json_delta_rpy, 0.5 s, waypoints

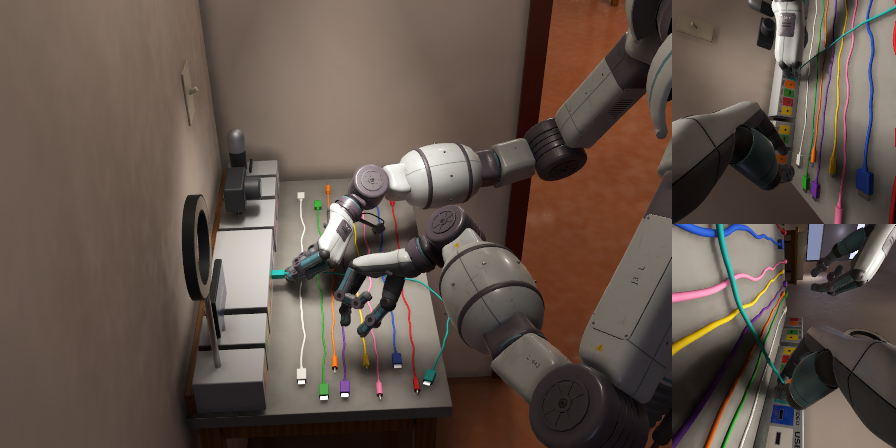R 731 4 41, 80 28 -54, -25 96 14, 0, tips 24 45 153, 26 63 153, 9 55 82. L 554 202 104, 33 55 -77, -90 44 -7, 8, tips 21 -38 153, 23 -78 155, 9 -54 93. Base. Camera 327 1274 1084, 19 -80 -57, -98 -21 -4

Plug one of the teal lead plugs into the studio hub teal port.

{"right": {"position": {"x": 2.0, "y": -0.5, "z": -0.2}, "rotation": {"roll": 0.0, "pitch": -0.1, "yaw": 0.0}, "grip": 0.05, "thumb": {"thumb_x": -2.2, "thumb_y": -5.6, "thumb_z": 0.1}, "index": {"index_x": -2.0, "index_y": 13.9, "index_z": 2.3}, "middle": {"middle_x": 0.0, "middle_y": 0.1, "middle_z": 6.3}}, "left": {"position": {"x": 1.3, "y": 0.3, "z": -1.0}, "rotation": {"roll": 0.0, "pitch": 0.1, "yaw": 0.0}, "thumb": {"thumb_x": 0.1, "thumb_y": -0.5, "thumb_z": 0.2}, "index": {"index_x": 0.0, "index_y": 1.0, "index_z": -0.5}, "middle": {"middle_x": 0.0, "middle_y": 0.0, "middle_z": 0.2}}}
